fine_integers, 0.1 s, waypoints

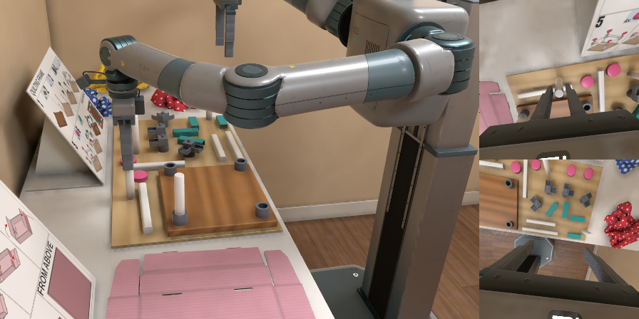R 430 -298 295, 0 0 -100, 0 -100 0, 128. L 725 47 112, 0 0 -100, -3 -100 0, 32. Base. Camera 713 1100 640, -21 -87 -45, -97 22 4
42956,-29848,29549,-31399,3,38,12800,72546,4658,11165,31406,-407,-1,3181,0,0,0

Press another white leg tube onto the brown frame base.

42977,-29854,29539,-31409,3,20,12800,72540,4659,10659,31388,-415,3,3181,16,14,7
